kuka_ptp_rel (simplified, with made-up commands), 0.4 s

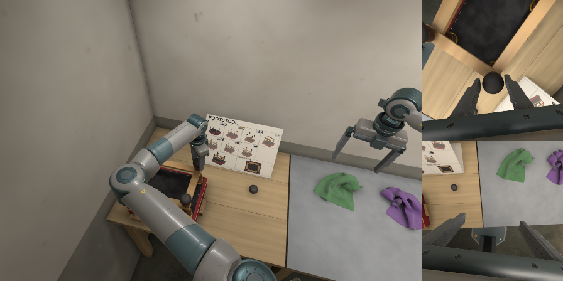R joints 113 9 -90 80 -69 98 -108, 603 32 516, 0 0 -100, 0 -100 0, 128. L joints 81 80 -85 94 -92 86 159, 517 604 255, 0 0 -100, 58 81 0, 56. Torso joints 840. Base. Camera -44 301 1176, 59 25 -76, 42 -91 3

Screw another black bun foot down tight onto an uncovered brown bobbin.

L: PTP_REL {A1 -0.66, A2 -0.07, A3 0.74, A4 -0.10, A5 -0.09, A6 0.14, A7 -26.47}
L: GRIP(37.7)
